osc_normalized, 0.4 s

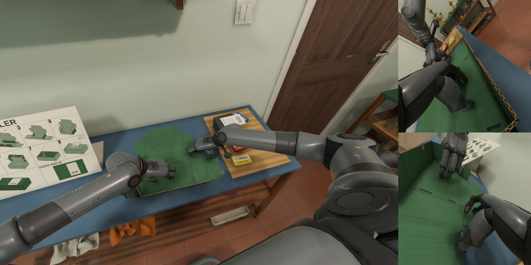R 548 -202 786, 8 12 -99, 51 85 14, 29, tips 18 15 108, 27 78 109, 6 44 75, -13 40 67. L 495 -9 801, 19 -4 -98, 5 100 -3, 48, tips 17 -15 124, 27 -79 125, 6 -78 125, -13 -40 67. Base. Camera 120 -29 1449, 64 -25 -73, -37 -93 0

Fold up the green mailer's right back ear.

[0.142, 0.068, 0.009, -0.008, -0.004, 0.111, 0.39, 0.000, 0.000, 0.000, 0.000, 0.000, 0.000, 0.000, 0.000, 0.000, 0.000, 0.000, 0.000, 0.000, 0.000, 0.000, 0.000, 0.000, 0.000, -0.04, 0.000, 0.000, 0.000, 0.000, 0.000, 0.000, 0.000, 0.000, 0.000, 0.000, 0.000, 0.000, 0.000, 0.000, 0.000]
